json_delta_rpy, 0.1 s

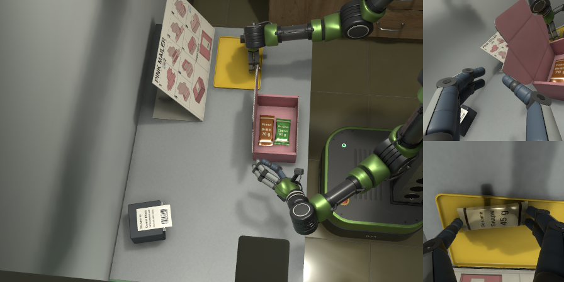R 589 -237 18, 0 1 -100, -16 99 1, 108, tips 0 -63 145, 12 63 146, -12 63 146. L 523 292 207, 75 -66 -2, -47 -52 -71, 29, tips 0 24 145, 12 -23 147, -12 -22 146. Base. Camera 518 962 1831, 10 -41 -91, -99 -10 -6

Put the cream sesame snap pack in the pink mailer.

{"right": {"position": {"x": -0.1, "y": 0.1, "z": 4.7}, "grip": 0.74}, "left": {"position": {"x": 0.1, "y": 0.0, "z": 4.6}, "grip": 0.24}}
